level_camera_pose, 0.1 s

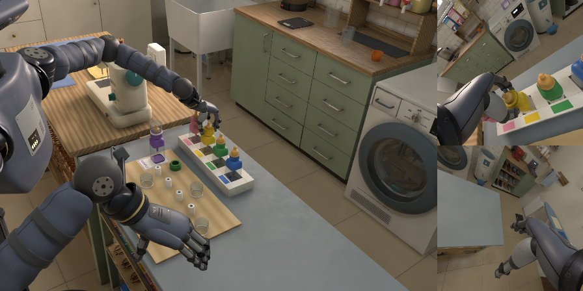R -66 608 514, 0 100 0, 100 0 6, 96, tips 15 -12 123, 21 106 124, 4 106 125, -13 107 122, -28 104 102. L -7 845 1317, -1 100 1, -79 0 -61, 38, tips 15 -20 124, 24 -74 125, 6 -73 125, -10 -43 57, -22 -41 52. Base. Camera 987, 2 57 82, 100 -4 0
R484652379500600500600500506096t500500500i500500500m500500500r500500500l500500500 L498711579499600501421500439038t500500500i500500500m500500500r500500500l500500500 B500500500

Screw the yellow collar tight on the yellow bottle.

L498712579500600500403500474023t501482496i499510498m500508498l500500499
